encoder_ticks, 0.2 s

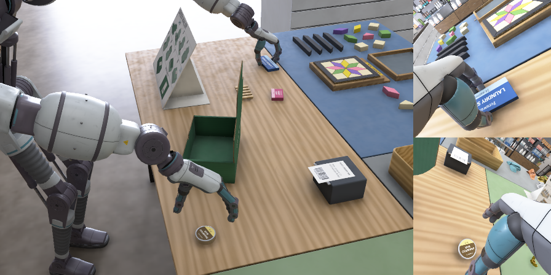R joints 108 69 -116 87 74 -32 28, 751 -540 105, -1 0 -100, 100 2 -1, 119, tips 22 -14 152, 30 130 153, 6 130 154. L joints 102 48 -122 62 64 -33 67, 870 541 20, 1 -1 -100, -89 -45 0, 50, tips 22 -23 153, 29 -93 155, 6 -94 154. Torso joints 523. Base. Camera 916 -1383 941, -14 80 -58, 99 15 -4
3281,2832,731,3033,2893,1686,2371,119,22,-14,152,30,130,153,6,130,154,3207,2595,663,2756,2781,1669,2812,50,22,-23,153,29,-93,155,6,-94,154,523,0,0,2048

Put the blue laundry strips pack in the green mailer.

3283,2832,732,3033,2893,1684,2371,119,22,-14,152,30,130,153,6,130,154,3204,2593,662,2753,2777,1671,2815,35,22,-34,152,29,-86,153,6,-88,154,523,0,0,2048
